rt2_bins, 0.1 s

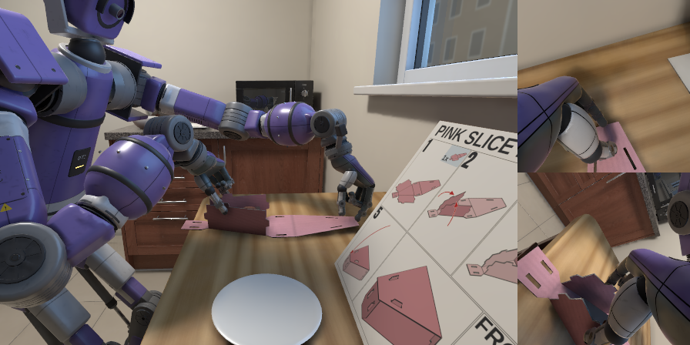R 396 24 61, 50 7 -86, -14 99 0, 41, tips 15 8 124, 15 85 126, 6 43 75, -9 31 73. L 686 68 36, -22 -42 -88, -91 -24 34, 13, tips 15 -27 125, 15 -68 126, 6 -44 74, -9 -31 73. Base. Camera 594 -600 310, -18 95 -26, 98 18 -1

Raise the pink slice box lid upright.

0 128 128 128 128 128 128 150 128 128 128 128 128 128 128 128 128 128 128 128 125 128 136 128 128 128 223 128 128 128 128 128 128 128 128 128 128 128 128 128 128 128
